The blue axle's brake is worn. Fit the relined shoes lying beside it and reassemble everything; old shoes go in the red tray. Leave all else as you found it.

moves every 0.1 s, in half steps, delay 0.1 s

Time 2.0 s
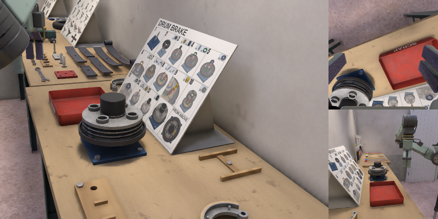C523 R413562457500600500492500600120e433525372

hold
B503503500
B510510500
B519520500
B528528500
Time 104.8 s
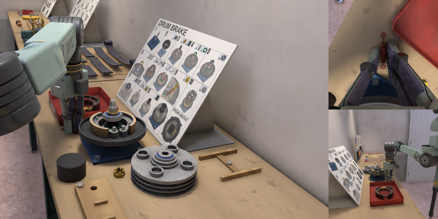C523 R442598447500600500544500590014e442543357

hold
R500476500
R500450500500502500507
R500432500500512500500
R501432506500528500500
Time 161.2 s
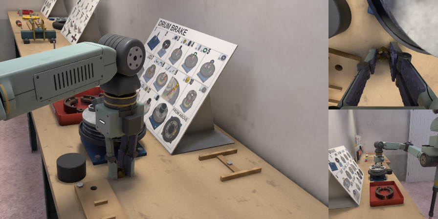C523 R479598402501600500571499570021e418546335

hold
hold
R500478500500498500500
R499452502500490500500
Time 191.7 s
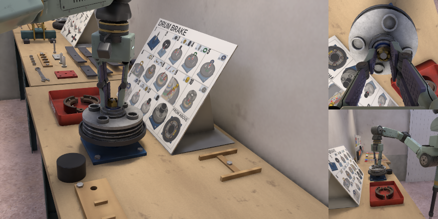C523 R471570431500600500401500512024e428520353

hold
hold
R498500499500452500500
R498500499500402500500e526550492
R500500500500378500500
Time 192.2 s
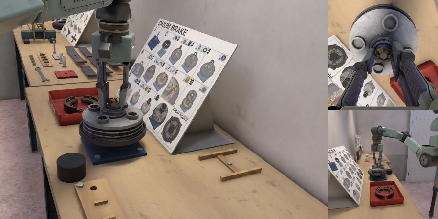C523 R471570431500600500400500501029e428521353

R500500500500380500500
R500500500500376500500e517530499
R500502500500378500500e512518503
R500500500500380500500e502502501
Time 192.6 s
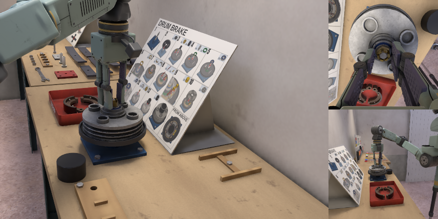C523 R471570431500600500435500424029e434532352

R500500500500380500500e500502500
R500500500501378498500e500500500
R500500500501376498500e500498500
R500500500500378500500e502502501
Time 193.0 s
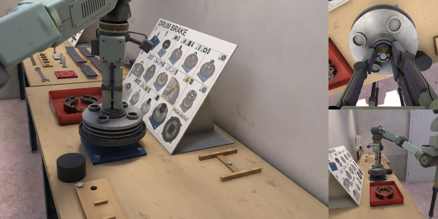C523 R471570431500600500516500401029e434533352

R500500500500378500500e499498502
R500500500500378500500e503504502
R500500500500378500500e500498500
R500500500500378500500e496490500
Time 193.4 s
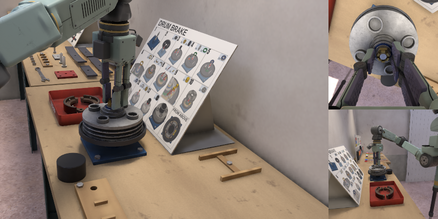C523 R471570431500600500586500449029e434533352

R500500500500376500500e500498500
R500498500500378500500e498498499
R500500500500380500500e500502500
R500500500500378500500e500500500
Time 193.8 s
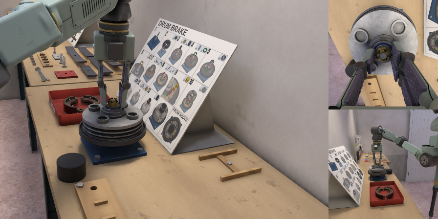C523 R471570431500600500594500534029e434532352

R500500500500378500500e502500501
R500500500500378500500e503504499
R500502500500378500500e498498499
R500500500500380500500e500502500
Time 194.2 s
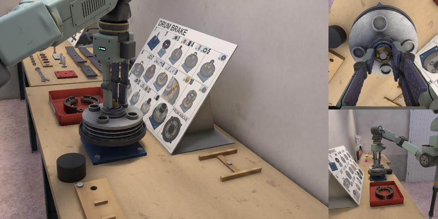C523 R471570431500600499534501594029e435532352

R500500500500384500480e497494501
R500500500500428500500
R500500500500470500500
hold
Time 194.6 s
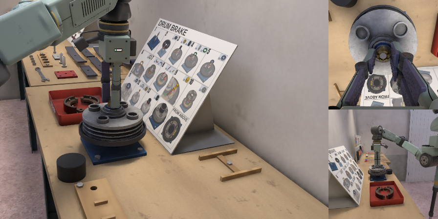C523 R471570431500600499464501593026e434532352

hold
hold
R500500500500508500500
R500500500500546500500e487476499
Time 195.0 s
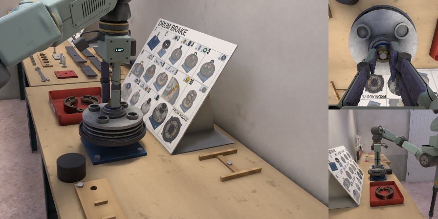C523 R471570431500600499459501591021e434532352

R500500500500588500500
R500500500500610500500
R500500500500612500500e486474500
R500500500500614500500e493488500
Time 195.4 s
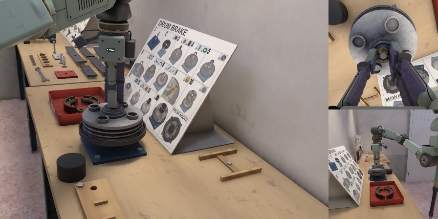C523 R471570431500600500510500599021e431525352

R500500500500614500500e497498501
R500500500500616500500e500502500
R500500500500614500500e498498499
R500500500500614500500e503504499
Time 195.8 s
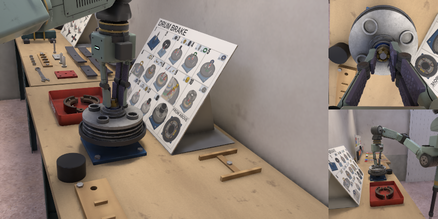C523 R471570431500600500580500560021e430524352

R500500500500616500500e500500500
R502500501500614500500e500500500
R502500501500616500500e500498500
R502500501500614500500e497496501
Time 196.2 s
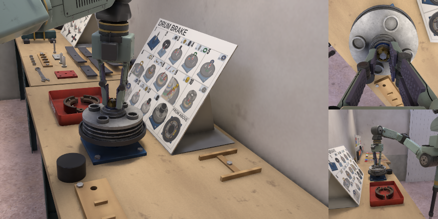C523 R471570431500600500600500493021e430524352

R502500501500616500500e500502500
R502500501500616500500e499498502
R502500501500614500500e500498500
R502500501500614500500e503502499
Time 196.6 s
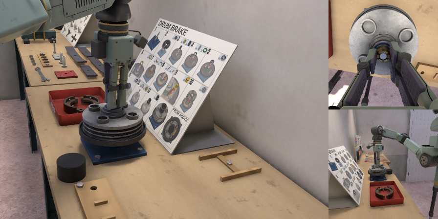C523 R471570431500600500554500416021e429524352

R502500501500616500500e500498500
R502500501500614500500e500502500
R502500501500614500500e504508500
R502500501500614500500e503504499
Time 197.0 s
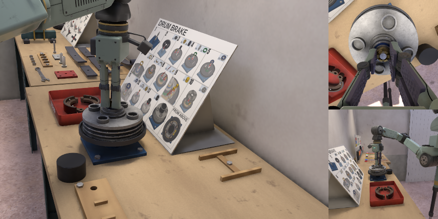C523 R471570431500600500475500403021e429524352

R502500501500608500500e506508499
R502500501500568500500
R502500501500526500500e504508500
hold
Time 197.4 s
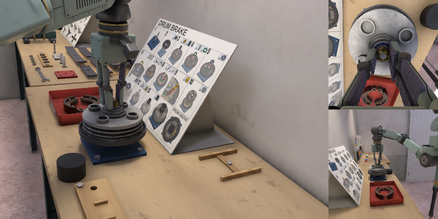C523 R471570431500600500419500441021e430525352

hold
R502500501500510500500
R502500501500522500500
R502500501500528500500
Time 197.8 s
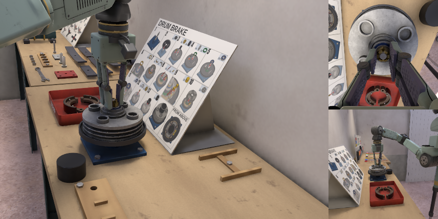C523 R471570431500600500416500445021e430525352

R502500501500528500500
R502500501500530500500
R502500501500530500500
R502500501500528500500e504506498
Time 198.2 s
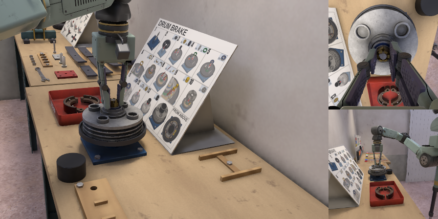C523 R471570431500600500407500464021e429522352

R502500501500528500500e512522496
R502500501500522500500
R502500501500514500500
R502500501500512500500
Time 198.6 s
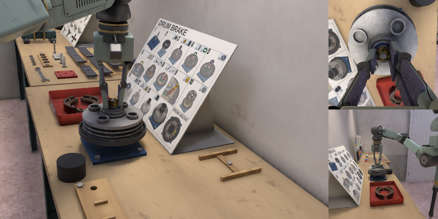C523 R471570431500600500402500481021e430524352

R500500500500498500500
hold
hold
hold
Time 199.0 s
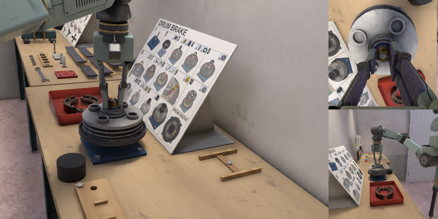C523 R471570431500600500401500483021e430524352

hold
R500500500500498500511
hold
hold
hold
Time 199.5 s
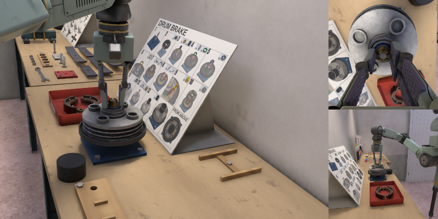C523 R471570431500600500402500482028e430524352

hold
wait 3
R500478500
R498458496500500500537
R483460471500498500500
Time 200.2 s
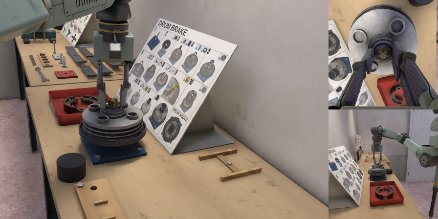C523 R471569431500600500402500482032e429523353

R469480441500496500500
R458506420500496500500e441530435
R455528413500496500500
R454546415500494500500
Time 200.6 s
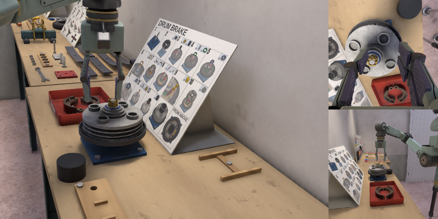C523 R465564421500600500402500480057e421524345

R454556418
R462568432499496502500e426538452
R472578447499496502500e434524466
R482572468499496502500e457520478
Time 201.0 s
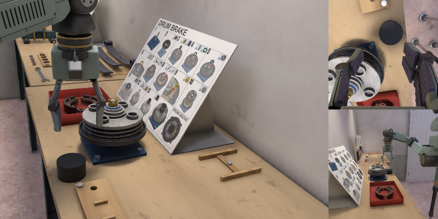C523 R457575404501600500403501477069e405534332

R491558485499496502500
R498534496
R501512498500500500500
hold
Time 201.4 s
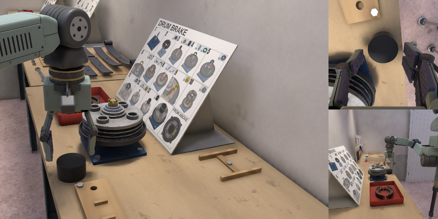C523 R454588400500600500403500474069e400538329

hold
R500512500
R498526499500502500500
R498534499
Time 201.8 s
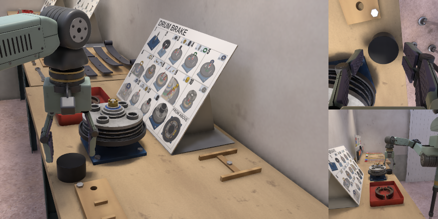C523 R454588400500600500403500474069e400538329

R500532500
R500524500
R500514500
hold
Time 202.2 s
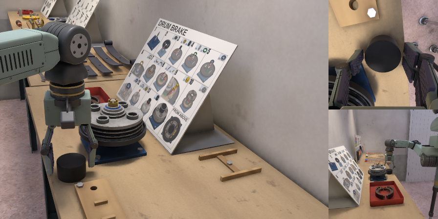C523 R454595400500600500403500475069e399541328

hold
R500500500500500500475
hold
hold
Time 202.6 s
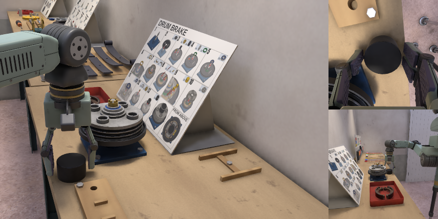C523 R454595400500600500403500475069e399541328

hold
hold
hold
hold
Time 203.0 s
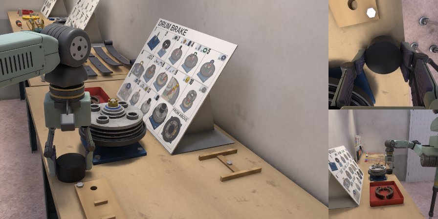C523 R454595400500600500403500475057e399541328

hold
R502478501
R502452504
R505424510
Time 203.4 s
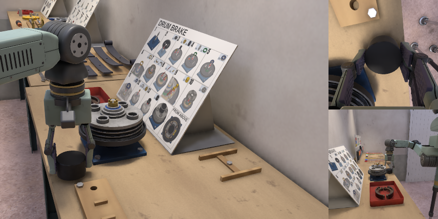C523 R454592400500600500403500475057e399541328

R511408521
R515400528e530450528
R520400536e537448535
R527420552e551450543
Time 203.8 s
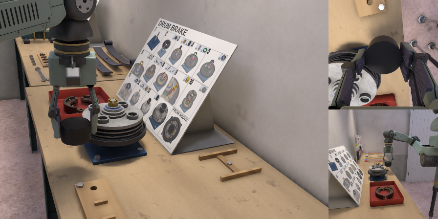C523 R456576403500600500403500475057e403531332

R537438570
R544456584
R547466588e573464569
R544488584e583498560
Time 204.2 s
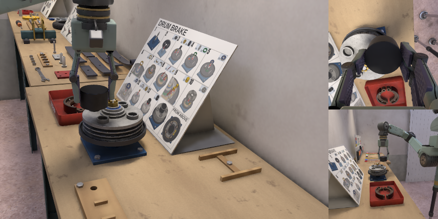C523 R463562417500600500403499475057e415521343

R540512569e575520546
R525536544e548526525
R509546515
R500538500
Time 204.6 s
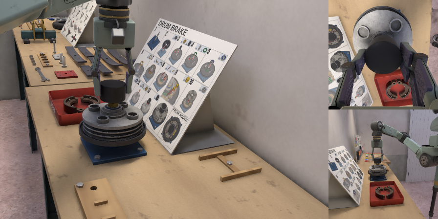C523 R471564431500600500403499475057e429522354

R499520497
hold
R500502500
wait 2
R500506500
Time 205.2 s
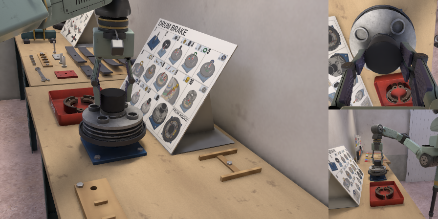C523 R471568431500600500403500475057e430524352

R503512499
R503518499
R500518500
R498514499
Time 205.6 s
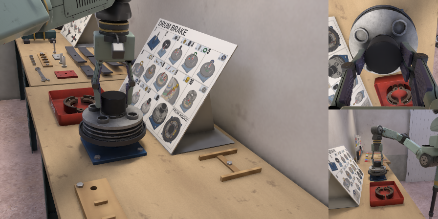C523 R471570431500600500403500475057e430525352

R500514500
hold
hold
R500508500
R500500500
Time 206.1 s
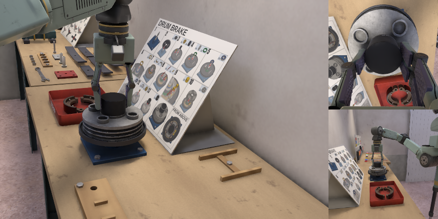C523 R471571431500600500403500475057e430525352

R500498500
R500496500
R500494500
hold
hold
R500500500
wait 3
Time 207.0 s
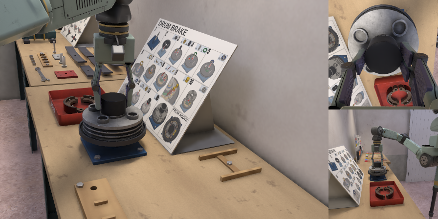C523 R471571431500600500403500475057e430525352

R500500500500500500515
hold
hold
hold
hold
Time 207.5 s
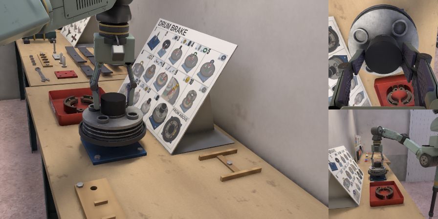C523 R471571431500600500403500475068e430525352

hold
R500492500
R500474500
R500452500
